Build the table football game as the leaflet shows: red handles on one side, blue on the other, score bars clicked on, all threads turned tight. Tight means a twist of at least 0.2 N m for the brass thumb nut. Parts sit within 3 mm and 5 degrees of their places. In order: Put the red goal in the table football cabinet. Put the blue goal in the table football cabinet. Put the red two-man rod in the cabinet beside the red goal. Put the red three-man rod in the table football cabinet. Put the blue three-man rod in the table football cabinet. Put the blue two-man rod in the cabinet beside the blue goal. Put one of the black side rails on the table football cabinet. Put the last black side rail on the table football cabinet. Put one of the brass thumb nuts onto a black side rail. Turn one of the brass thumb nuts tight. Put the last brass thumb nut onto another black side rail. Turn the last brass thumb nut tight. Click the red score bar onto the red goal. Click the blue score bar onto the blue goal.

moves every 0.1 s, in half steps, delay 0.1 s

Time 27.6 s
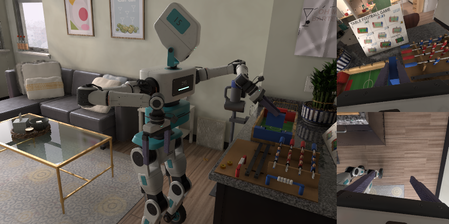C520 R490649505500600500439500421128e416580512 L652620581574561472455513412028e616572674

L498508499
hold
hold
L500506500
L499512502
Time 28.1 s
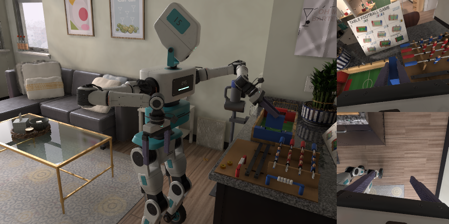C520 R490649505500600500439500421128e416580512 L652621581573562472455514412028e616573673

L499514502501500498500
L499512502e500496500
L500510500
L501506498
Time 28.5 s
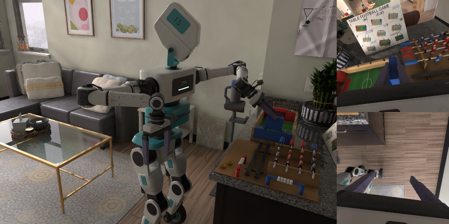C520 R490649505500600500439500421128e416580512 L651624581574561472455515412028e616573673

L502504496
L502502494
L502502496497500501500
L502504501495500502500
